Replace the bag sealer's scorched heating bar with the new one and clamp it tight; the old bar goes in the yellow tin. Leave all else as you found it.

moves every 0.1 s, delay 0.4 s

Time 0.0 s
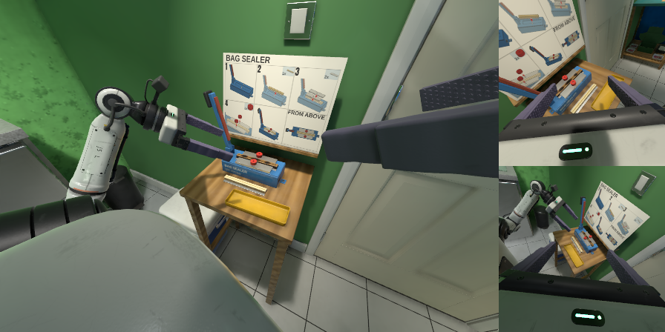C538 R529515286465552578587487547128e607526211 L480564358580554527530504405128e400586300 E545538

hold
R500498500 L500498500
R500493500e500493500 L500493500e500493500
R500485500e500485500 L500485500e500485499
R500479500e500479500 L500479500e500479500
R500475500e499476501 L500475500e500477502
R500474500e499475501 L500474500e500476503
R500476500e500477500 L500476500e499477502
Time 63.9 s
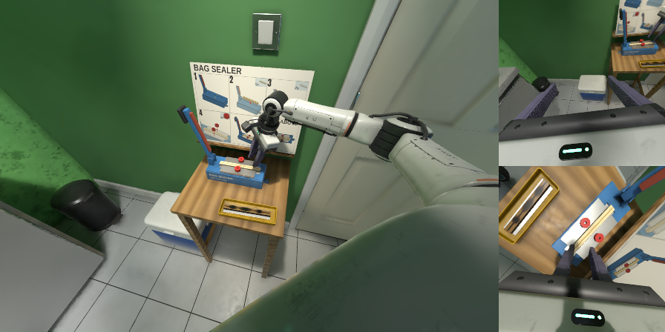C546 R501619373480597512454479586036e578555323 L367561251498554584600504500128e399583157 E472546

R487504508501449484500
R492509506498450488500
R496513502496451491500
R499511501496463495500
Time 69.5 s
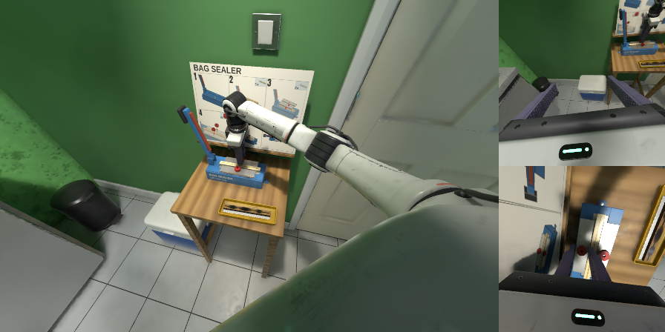C546 R489625380504599512479513403034e544564323 L367561251498554584600504500128e398582157 E472546

R500500500500450493500
R500500500501443492500
R500499500501442491500
R500500500500442490500
R500500500499442490500
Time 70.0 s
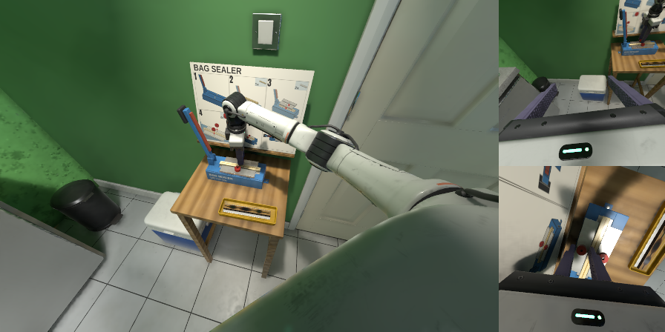C546 R489625380504599514505513401034e545564324 L367561251498554584600504500128e399582157 E472546

R500500500498442490500
R500500500497442490500
R500500500496443491500
R500499500496443491500
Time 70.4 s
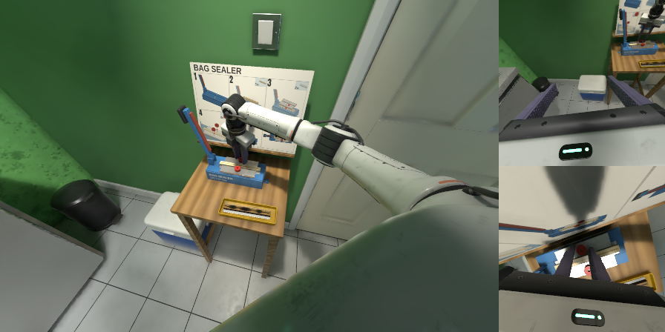C546 R489625380504598517581507442034e548561325 L367561251498554584600504500128e399582157 E472546

R501500500496442491500
R500500501496442492500
R500500500496442492500
R500499500497442492500
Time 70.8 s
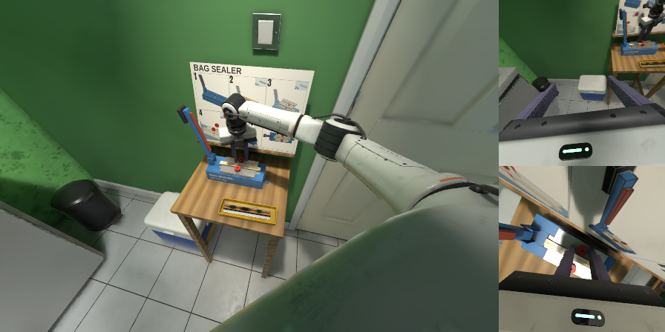C546 R489625380503599516596493525034e549558326 L367561251498554584600504500128e399582157 E472546

R500500500498441493500
R500500500498441493500
R500500500498442492500
R500500500498442492500
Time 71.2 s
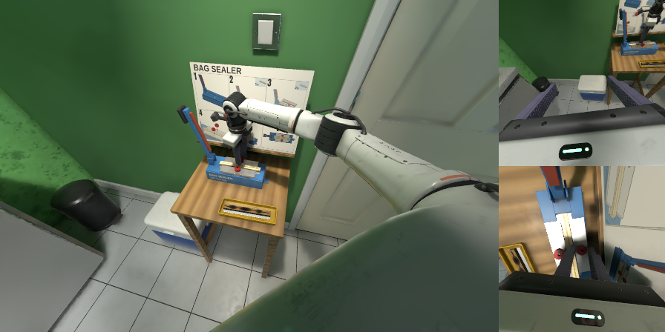C546 R489625380503599513540486591034e548554327 L367561251498554584600504500128e399582157 E472546

R500500500498442492500
R500500500498442493500
R500500500498442493500
R500500500499446493466
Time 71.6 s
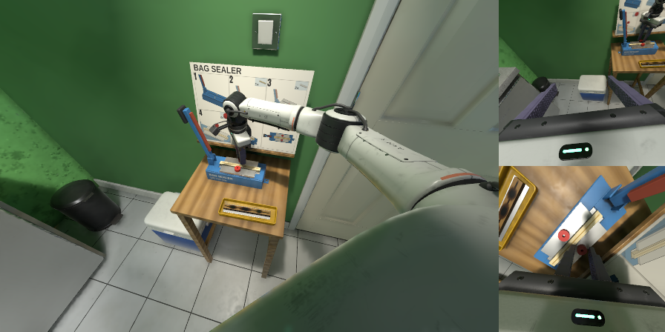C546 R489625380503599513453490588034e548552327 L367561251498554584600504500128e398582157 E472546

R500500500499466495500
hold
hold
R500500500500500500500
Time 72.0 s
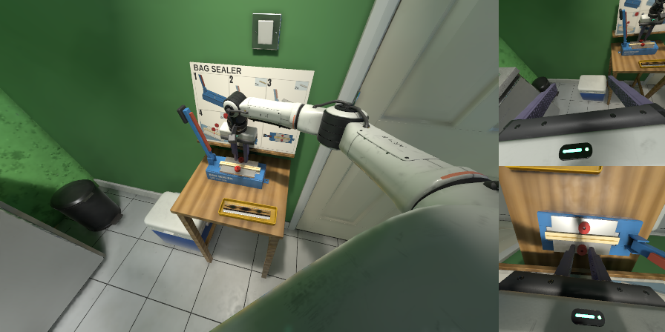C546 R489625380503599513402500520034e549550328 L367561251498554584600504500128e398582157 E472546

hold
R500500500500504500500e499504499
R500500500501525503500
R500500500502547506500
R500500500502556508500
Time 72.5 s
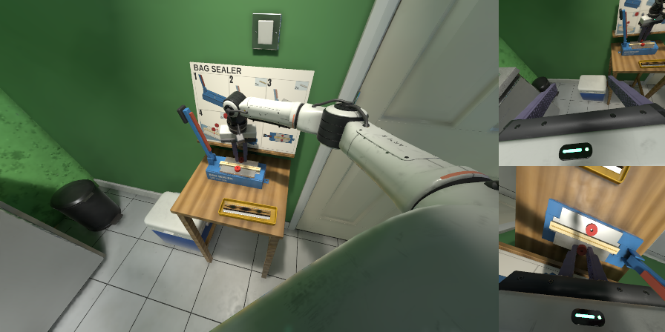C546 R489625380503599513400503500025e548550328 L367561251498554584600504500128e399582157 E472546

R500500500502558509500
R500500500502558509500
R500500500502558509500
R500500500503559509500
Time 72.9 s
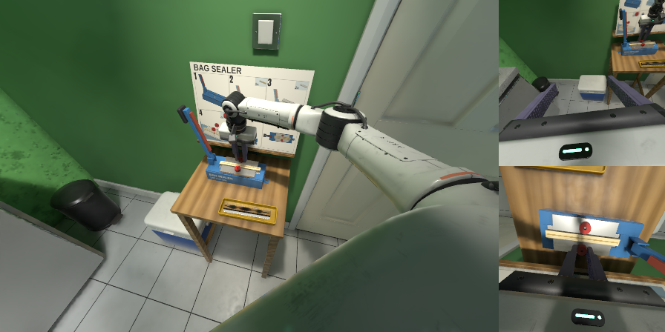C546 R489625380504599513407499536025e548551328 L367561251498554584600504500128e398582157 E472546

R500500500503559508500
R500500500503558508500
R500500500503558508500
R500501500504558508500
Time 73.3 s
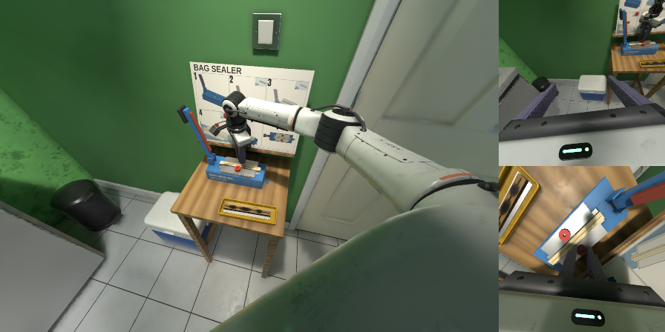C546 R489625380504599512469490594024e547553327 L367561251498554584600504500128e398582157 E472546

R500501500505558508500
R500501500505558508500
R500501500505558508500e500511497
R500501499504558509500
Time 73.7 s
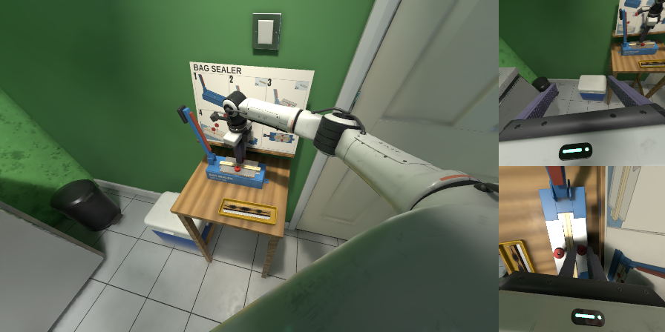C546 R489624380503599512555488583024e548555327 L367561251498554584600504500128e398582157 E472546

R500501499503558510500
R500501499502558511500
R500500500501558511500
R500500500501558511500
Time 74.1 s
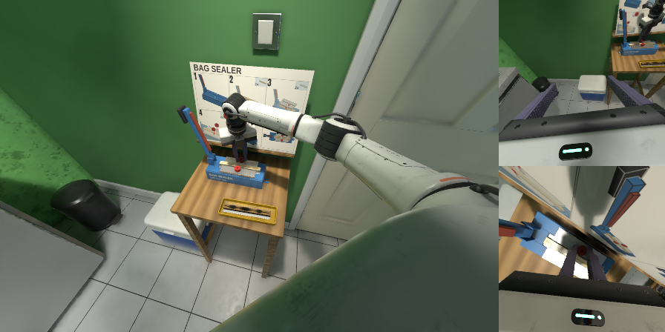C546 R489624380504598517599494509024e548558326 L367561251498554584600504500128e398582157 E472546

R500500500501558511500
R500500500501558511500
R500500500501555509510
R500500500501534505500
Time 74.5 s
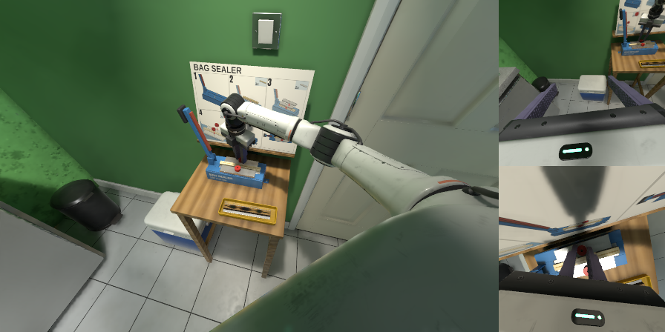C546 R489625380505599516570508429024e547561325 L367561251498554584600504500128e398582157 E472546

R500500500501512502500
hold
hold
hold
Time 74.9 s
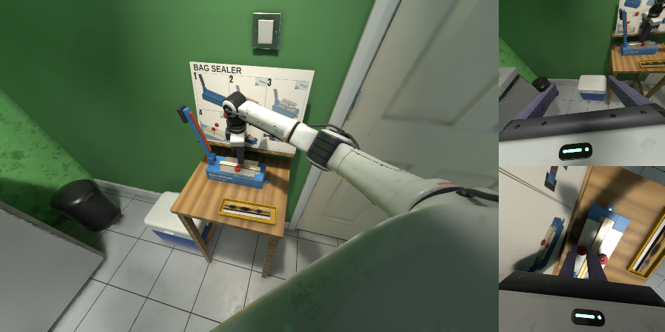C546 R489625380503599513490513401024e545564324 L367561251498554584600504500128e398582157 E472546

R500500500500475497500
R500500500500450493500
R500499500500443491500
R499499500500443490500
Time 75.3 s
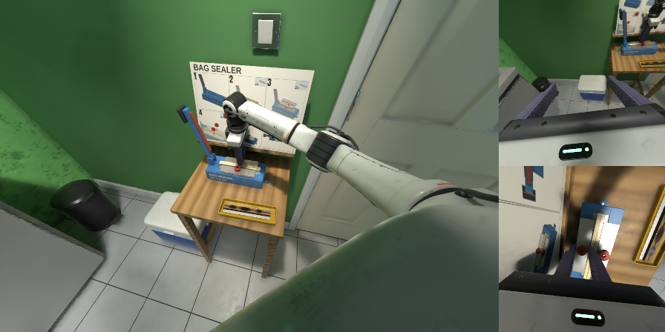C546 R489625380503599513479514403034e545564323 L367561251498554584600504500128e398582157 E472546

R500500500500442490500
R500500500499442490500
R500500500498443490500
R500500500497443490500
